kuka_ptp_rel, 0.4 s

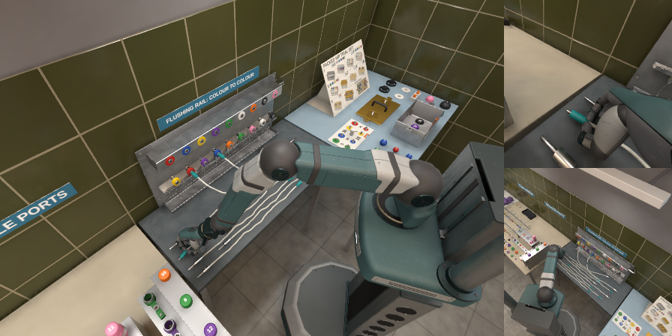R joints -12 75 84 -20 35, 684 161 0, 9 37 -92, 96 -27 -1, 0, tips 18 38 104, 19 54 106, 6 44 71. Torso joints 790. Base. Camera 335 516 983, 18 -63 -75, -96 -28 1

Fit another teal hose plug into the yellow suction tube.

PTP_REL {A1 -0.02, A2 -4.87, A3 3.66, A4 1.23, A5 0.01}
GRIP(0.1)
SET_thumb({thumb_x -2.1, thumb_y -10.7, thumb_z 10.9})
SET_index({index_x -2.3, index_y 9.3, index_z 11.0})
SET_middle({middle_x 0.1, middle_y 0.1, middle_z -3.8})
